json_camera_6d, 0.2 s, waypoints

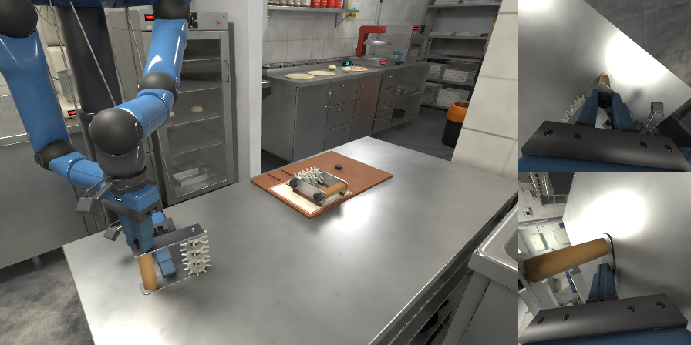R -201 216 663, 46 79 -41, -29 57 77, 0. L -232 133 586, 0 90 45, -88 -21 42, 26. Base. Camera 509, 1 -89 -45
{"right": {"position": [-0.201, 0.216, 0.663], "rotation": [-0.839, 0.241, -0.488, -0.286, 0.568, 0.772], "gripper": 0.000}, "left": {"position": [-0.232, 0.133, 0.586], "rotation": [-0.473, 0.391, -0.790, -0.881, -0.212, 0.422], "gripper": 0.026}, "base": [0.000, 0.000, 0.000]}

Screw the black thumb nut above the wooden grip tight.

{"right": {"position": [-0.201, 0.226, 0.668], "rotation": [-0.839, 0.240, -0.489, -0.300, 0.545, 0.783], "gripper": 0.000}, "left": {"position": [-0.230, 0.135, 0.585], "rotation": [-0.473, 0.392, -0.789, -0.881, -0.213, 0.422], "gripper": 0.020}, "base": [0.000, 0.000, 0.000]}
